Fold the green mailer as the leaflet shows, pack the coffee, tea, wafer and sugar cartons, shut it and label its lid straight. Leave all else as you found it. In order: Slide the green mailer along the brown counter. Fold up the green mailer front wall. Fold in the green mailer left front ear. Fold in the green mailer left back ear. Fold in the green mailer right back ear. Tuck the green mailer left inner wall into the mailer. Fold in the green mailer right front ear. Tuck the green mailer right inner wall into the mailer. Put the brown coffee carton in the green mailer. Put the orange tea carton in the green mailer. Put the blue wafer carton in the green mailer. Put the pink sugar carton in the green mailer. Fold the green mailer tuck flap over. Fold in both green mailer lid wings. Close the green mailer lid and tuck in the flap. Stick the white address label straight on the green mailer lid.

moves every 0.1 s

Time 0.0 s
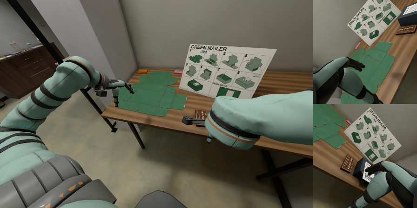C545 R537584300500600500555500584081t513490603i518589604m503590605e588515250 L452574340500600500445500417081t513510603i518411604m503411605e378559290 E534534

R500499499 L500498498
E490500
E465500
E432500
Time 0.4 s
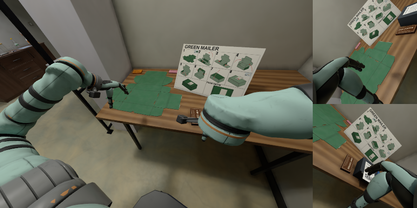C545 R531584303500600500548500588081t513490603i518589604m503590605e586515257 L444574336500600500452500412081t513510603i518411604m503411605e374559281 E530534

R501498498 E405500
E393499
E402499
E430500
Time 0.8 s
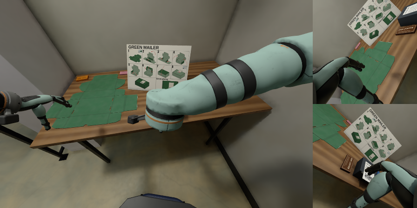C547 R498583309500600500508500600081t513490603i518589604m503590605e567514290 L405574304500600500492500400081t513510603i518411604m503411605e363558225 E505534

hold
hold
hold
hold
hold
